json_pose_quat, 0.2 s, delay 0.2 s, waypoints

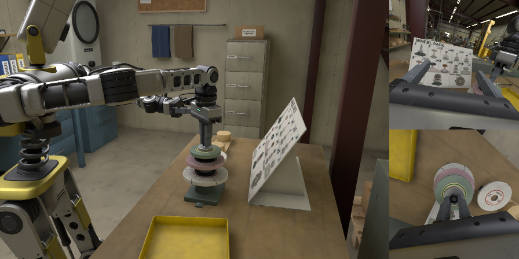R 554 -26 193, 0 0 -100, -49 87 0, 18. L 530 185 251, 91 -41 5, -41 -91 0, 110. Base. Camera 530 -949 544, -1 95 -32, 100 1 -1
{"right": {"position": [0.554, -0.026, 0.193], "rotation": [0.001, -0.254, 0.967, 0.001], "gripper": 0.018}, "left": {"position": [0.530, 0.185, 0.251], "rotation": [0.150, 0.674, -0.145, 0.708], "gripper": 0.110}, "base": [0.000, 0.000, 0.000]}

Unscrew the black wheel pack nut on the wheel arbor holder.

{"right": {"position": [0.554, -0.027, 0.192], "rotation": [0.001, -0.251, 0.968, 0.001], "gripper": 0.031}, "left": {"rotation": [0.150, 0.675, -0.145, 0.708]}}
